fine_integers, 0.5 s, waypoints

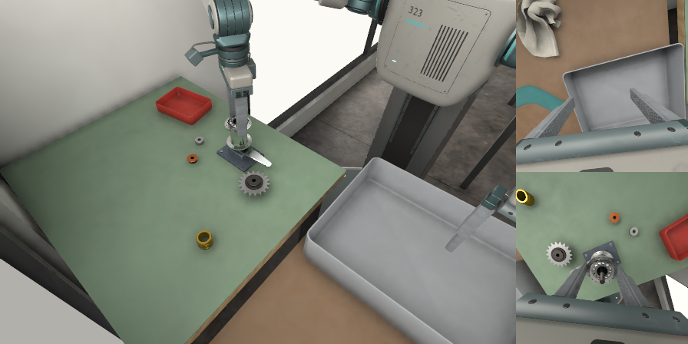R 566 -221 970, 0 0 -100, -43 -90 0, 67. L 541 365 1022, 0 0 -100, 0 -100 0, 128. Base. Camera 927 256 1459, -44 -49 -75, -74 67 -1
56613,-22074,97032,-30656,6864,2,6747,54136,36485,102178,31397,7,-28,12800,0,0,0

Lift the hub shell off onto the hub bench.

56595,-22065,103027,-30669,6868,-1,5733,54143,36464,102186,31403,7,-14,12800,3,15,0
